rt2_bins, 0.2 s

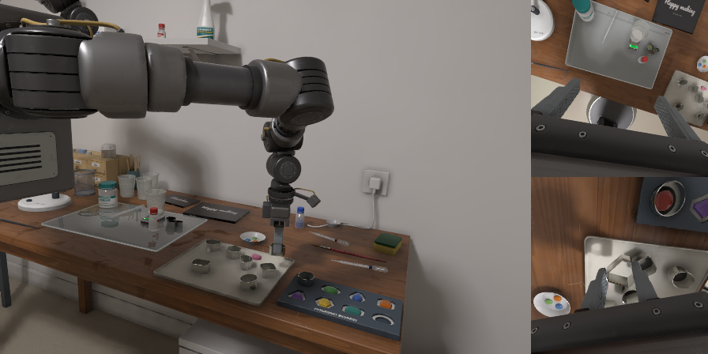R 575 -321 829, 0 0 -100, -87 -50 0, 35. L 425 202 1161, 25 7 -97, 28 -96 0, 110. Base. Camera -191 -743 1209, 83 51 -22, 54 -84 6

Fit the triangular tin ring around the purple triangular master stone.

0 106 101 132 128 128 106 179 128 128 128 128 128 128 0 128 128 128
